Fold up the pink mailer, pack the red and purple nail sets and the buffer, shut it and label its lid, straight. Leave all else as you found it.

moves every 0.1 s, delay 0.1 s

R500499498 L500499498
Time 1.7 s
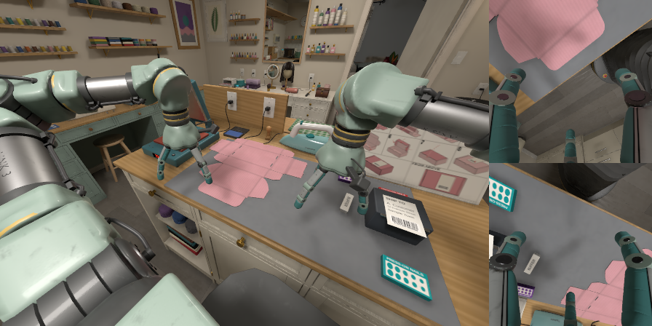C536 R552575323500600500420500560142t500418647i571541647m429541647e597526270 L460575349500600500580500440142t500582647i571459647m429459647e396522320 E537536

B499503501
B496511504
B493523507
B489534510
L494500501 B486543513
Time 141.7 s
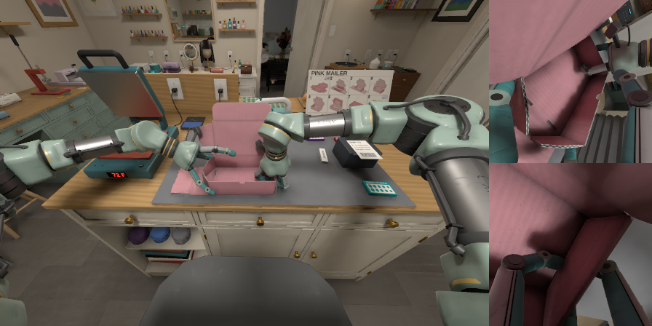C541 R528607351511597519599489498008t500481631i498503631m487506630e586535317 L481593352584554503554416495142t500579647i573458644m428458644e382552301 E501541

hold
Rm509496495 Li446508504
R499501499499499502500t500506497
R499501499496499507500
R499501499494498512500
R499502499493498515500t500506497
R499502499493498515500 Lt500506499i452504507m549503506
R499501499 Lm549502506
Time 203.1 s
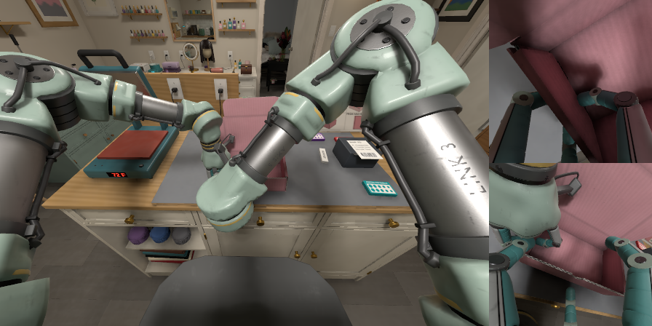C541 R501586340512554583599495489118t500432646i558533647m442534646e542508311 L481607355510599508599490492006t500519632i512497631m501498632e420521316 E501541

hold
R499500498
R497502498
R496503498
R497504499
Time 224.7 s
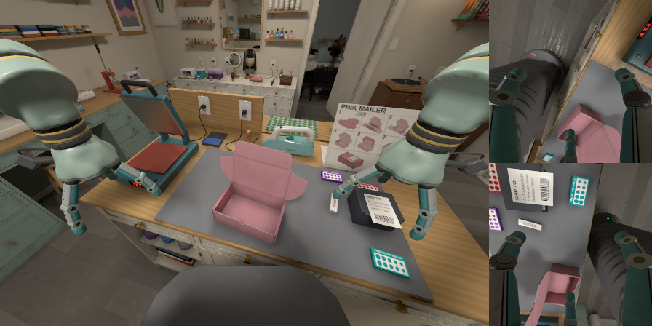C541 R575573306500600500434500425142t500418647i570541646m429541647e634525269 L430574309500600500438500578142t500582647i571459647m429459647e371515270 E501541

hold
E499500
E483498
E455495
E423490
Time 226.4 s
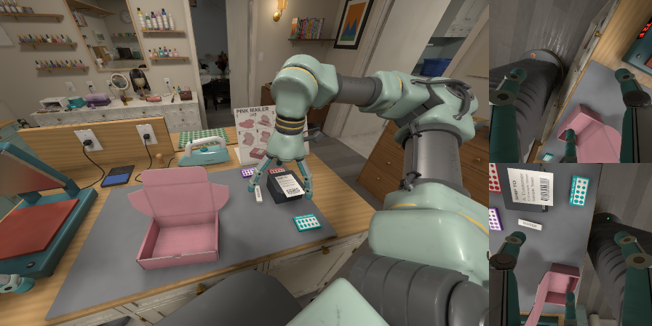C537 R525575332500600500482500402142t500418647i570541646m429541647e595526332 L399575261500600500406500535142t500582647i571459647m429459647e369516197 E470537

R511506528500511500500t500507502i490494503m509495503
R514510540500515500500t500502500i497498500m502499500
R515515550500519500500t500502500i498499500m501499500
R514520555500520500500t500510502i487493503m513492503
R512523558501521500500t500501499i499500499m500500499
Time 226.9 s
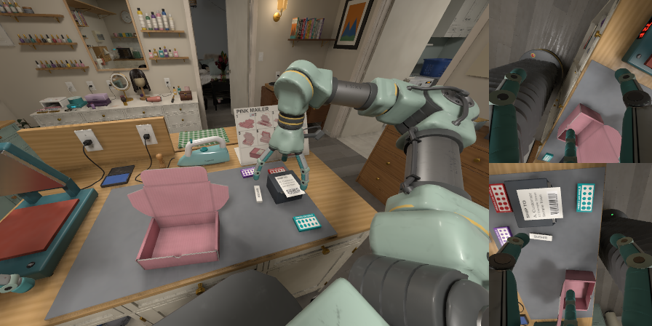C537 R529579346500600499465499406135t500424647i565537647m434538648e597530331 L399575261500600500406500535142t500582647i571459647m429459647e369516197 E470537

R511524559501522500500t500502499i499499499m500500499
R510525559501522499500t500500498i503501497m497502497
R510525559501522499500t500506499i499499498m504498498
R509525559501522500500t500504500i497498500m506497499
R507525559501521500500t500505500i496498500m505497500
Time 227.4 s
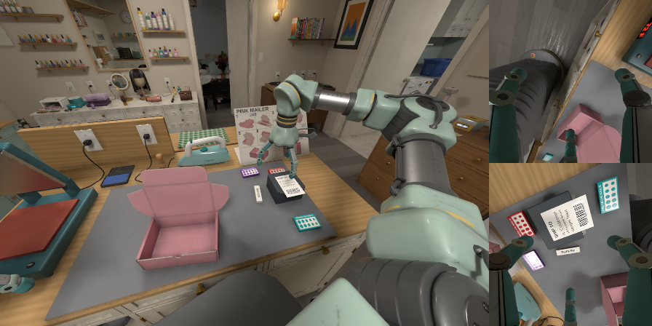C537 R534589370500600499439499421122t500431647i560534646m440535647e595535334 L399575261500600500406500535142t500582647i571459647m429459647e369516197 E470537

R506524559501521500500i495497500m504498500
R505524559501520500500t500506500m504498500
R504524559501520500500t500508500i496498500m504498500
R504525557501520500500t500509500i495497500m504498500
R507528552501520500500t500507500m504498500
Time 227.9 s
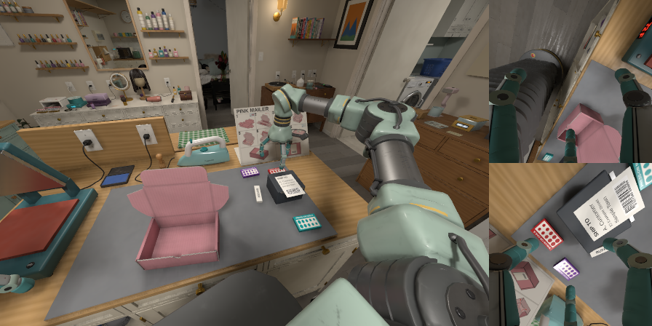C537 R536599395500600499419499442108t500439647i554531646m446531647e584539341 L399575260500600500406500535142t500582647i571459647m429459647e369516196 E470537

R510531544501521500500t500506500i495497500m504498500
R516536531501520500500i495497500m504497500
R521539517501519500500t500499500i495497500m504497500
R521535505501516499500t500499500m504497500
R518527499501512500500t500501500
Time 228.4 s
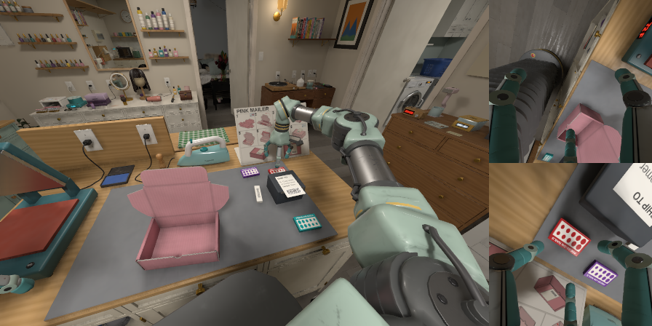C537 R542614410500600499406499467094t500445647i547527646m452528647e573547346 L399575260500600500406500535142t500582647i571459647m429459647e370516196 E470537

R511515497501507500500m502499500
Rt500504500i492495500m508496500
R502501498t500511499i483490498m517491498
Rt500501500i497499500m503499500
Ri506504500m494503500
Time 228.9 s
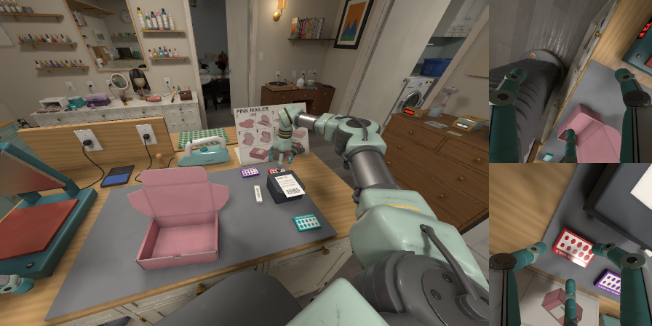C537 R545619410500600500403500475072t500452646i536521646m463521646e576551346 L399575260500600500406500535142t500582647i571459647m429459647e369516196 E470537

Ri510506501
Rm494503500
Rt500499500
R500497498
hold
hold
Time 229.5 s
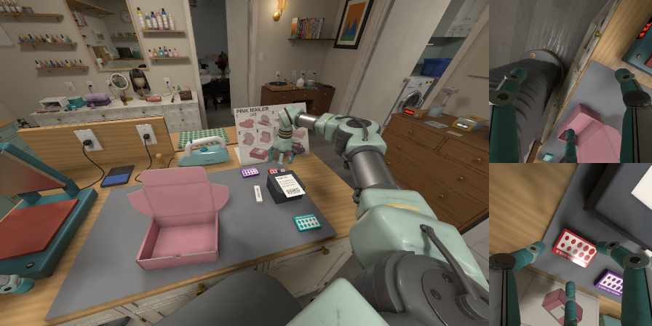C537 R545619410500600500403500475088t500448647i545526647m455526646e576551346 L399575260500600500406500535142t500582647i571459647m429459647e369516196 E470537

R500498498
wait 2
R500505498
R500511498500501500500
R500519498
R500522498
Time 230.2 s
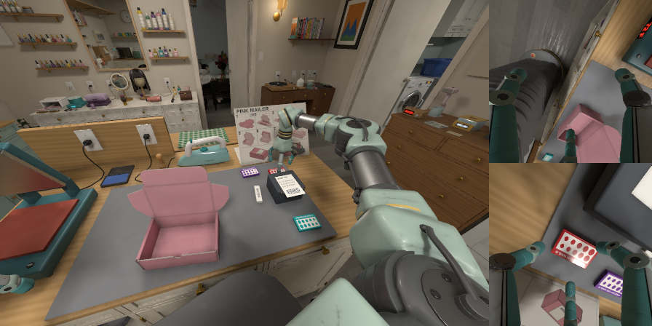C537 R545621409500600500403500475088t500448647i545526647m455526646e576552346 L399575260500600500406500535142t500582647i571459647m429459647e369516196 E470537

R500522498
R500518498e494508502 Le500500503
R500512498
hold
hold
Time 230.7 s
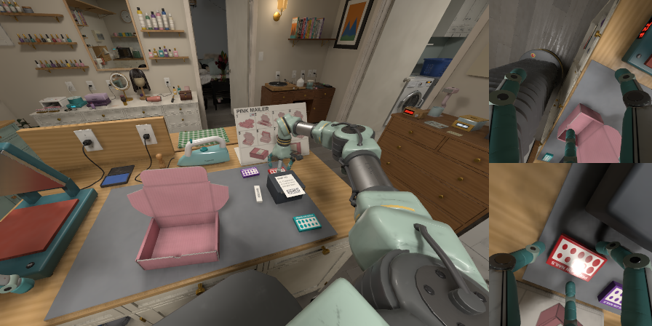C537 R545629409500600500403500475088t500448647i545526647m455526646e575556346 L399575260500600500406500535142t500582647i571459647m429459647e369516196 E470537

Rt500504500i496498500m504498500
Rt500512500i490494500m511494500
Rt500512500i490494500
Rt500512500i490494500m510494500
Rt500512500i489494500m510494500
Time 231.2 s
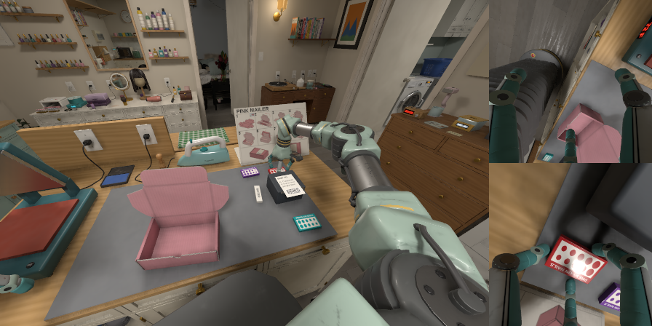C537 R545630409500600500403500475070t500457647i538522647m463522647e575556346 L399575260500600500406500535142t500582647i571459647m429459647e369516196 E470537

Rt500502499i498499499m502499499
Rt500503498i494497498m506497498
Rt500506498i490494497m510495497
Rt500507498i488494497m511495497
hold
hold
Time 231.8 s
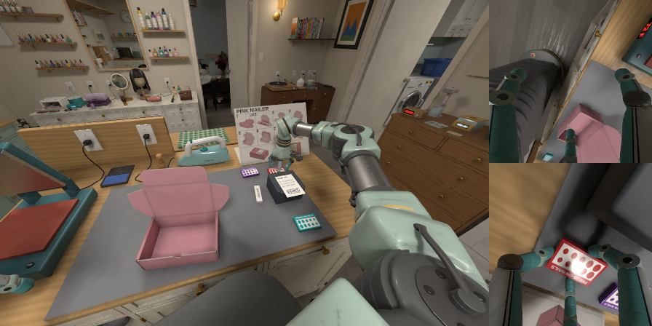C537 R545630409500600500403500475060t500463646i534519646m467519646e575556346 L399575260500600500406500535142t500582647i571459647m429459647e369516196 E470537

hold
hold
Rm511496498
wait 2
R500491499
R500483499
R499469498
R497458495500499500500
R493446487500498500500
